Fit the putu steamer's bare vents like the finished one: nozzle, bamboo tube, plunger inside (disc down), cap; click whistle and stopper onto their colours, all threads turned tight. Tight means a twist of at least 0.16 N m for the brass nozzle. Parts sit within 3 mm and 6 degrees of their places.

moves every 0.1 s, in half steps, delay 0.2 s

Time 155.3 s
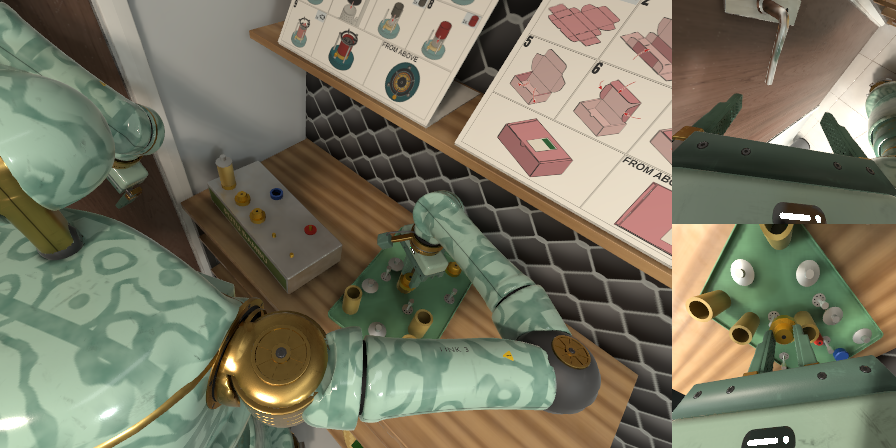C550 R555665352500600500466500594027e573602282 L396626377438575524560565453110e373539367

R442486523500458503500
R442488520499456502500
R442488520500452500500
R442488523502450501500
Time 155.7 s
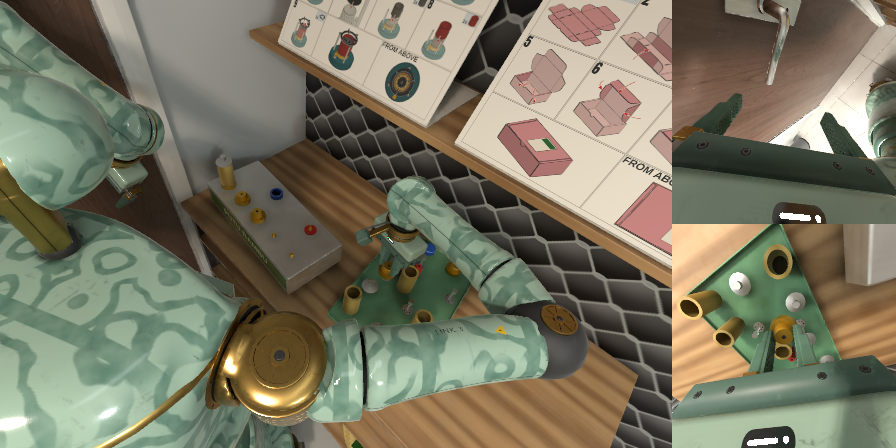C550 R542662357500600500439500580027e572600290 L396626377438575524560565453110e373539367

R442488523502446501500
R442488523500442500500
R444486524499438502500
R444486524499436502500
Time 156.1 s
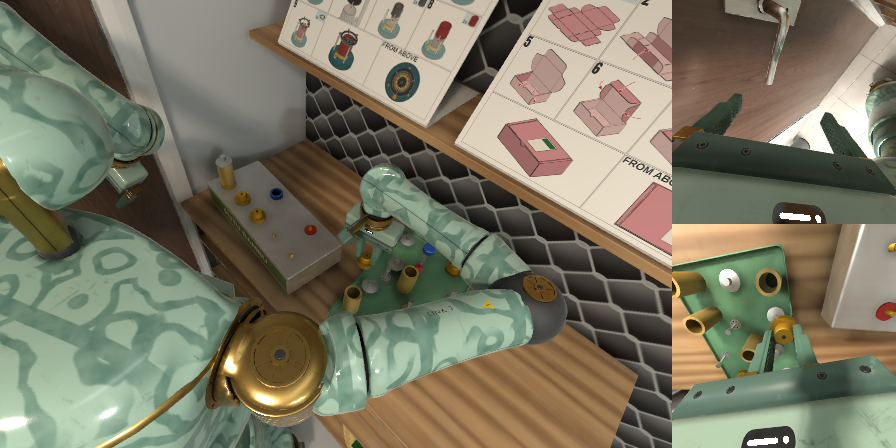C550 R530660362500600500413500550027e570599300 L396626377438575524560565453110e373539367

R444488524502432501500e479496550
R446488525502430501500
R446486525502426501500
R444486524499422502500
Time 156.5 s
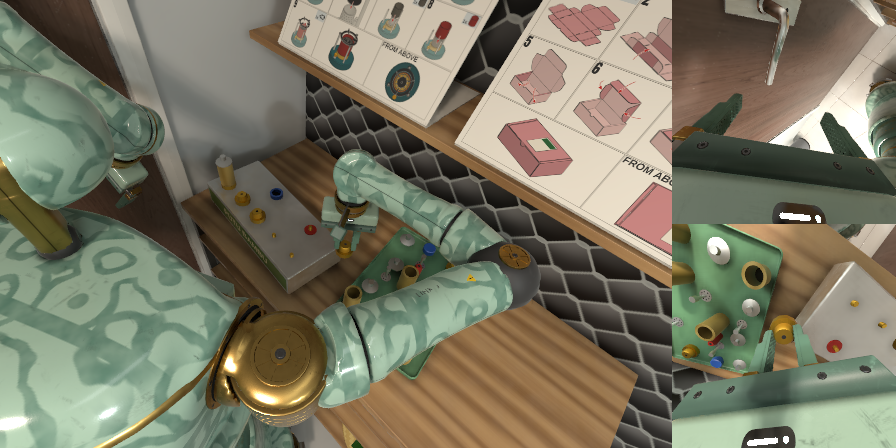C550 R516657368500600500400500496027e565599315 L396626377438575524560565453110e373539367

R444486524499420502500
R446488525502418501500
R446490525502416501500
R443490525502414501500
